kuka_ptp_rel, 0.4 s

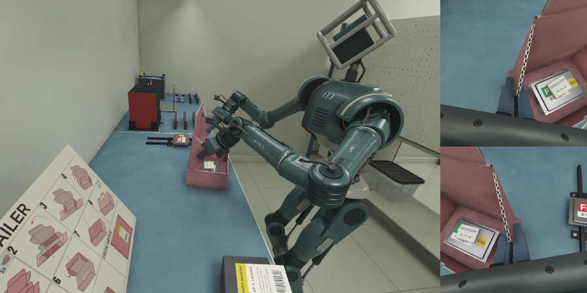R joints 37 34 -31 113 41 -78 12, 546 -146 156, 63 33 -70, 51 -86 5, 2. L joints 66 49 -69 109 54 -57 26, 556 134 153, 60 -37 -71, -57 -82 -6, 2. Torso joints 439. Base. Camera 510 883 532, -2 -91 -41, -100 -1 9

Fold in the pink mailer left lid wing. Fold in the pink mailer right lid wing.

R: PTP_REL {A1 -7.41, A2 -9.36, A3 -7.69, A4 7.11, A5 -36.54, A6 -5.94, A7 27.65}
R: GRIP(0.0)
L: PTP_REL {A1 -8.98, A2 -9.12, A3 -1.17, A4 8.60, A5 -36.49, A6 -18.74, A7 37.20}
L: GRIP(0.0)
